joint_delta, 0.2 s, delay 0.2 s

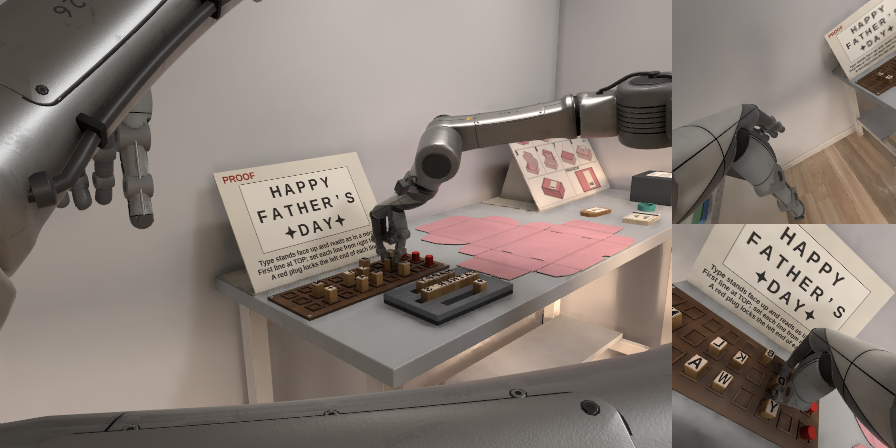R joints 87 53 -87 64 -101 52 -139, 808 -247 34, -1 0 -100, 100 -7 -1, 5, tips 16 36 134, 17 67 136, 7 47 80, -11 43 71. L joints 61 71 -17 122 76 -106 54, 584 335 280, 0 0 -100, -100 0 0, 104, tips 9 10 133, 25 -112 135, 6 -113 135, -11 -113 131. Torso joints 555. Base. Camera 142 495 364, 72 -65 -25, -68 -73 -5

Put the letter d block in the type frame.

R503502501502501504500495t502515495i503483494m500500497r500500497 B500500500
